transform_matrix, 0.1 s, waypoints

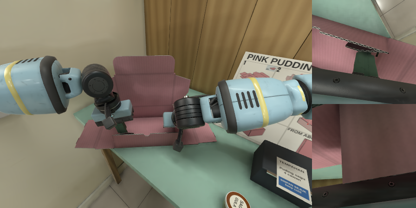R 597 -79 21, 60 2 -80, -4 100 0, 3. L 523 109 49, 0 -18 -98, -7 98 -18, 0. Base. Head 0 38. Camera 228 -1 408, 79 0 -61, 0 -100 0
right matrix: -0.798 -0.036 0.602 0.597 -0.028 0.999 0.024 -0.079 -0.602 0.002 -0.798 0.021; gripper: 0.003
left matrix: -0.997 -0.071 0.003 0.523 -0.070 0.982 -0.176 0.109 0.010 -0.175 -0.984 0.049; gripper: 0.000
base: 0.000 0.000 0.000
head: -0.004 0.663

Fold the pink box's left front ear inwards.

right matrix: -0.792 -0.032 0.610 0.595 0.015 0.997 0.071 -0.081 -0.611 0.065 -0.789 0.021; gripper: 0.000
left matrix: -0.998 -0.068 0.006 0.551 -0.068 0.982 -0.178 0.147 0.006 -0.178 -0.984 0.102
base: -0.001 0.000 0.000
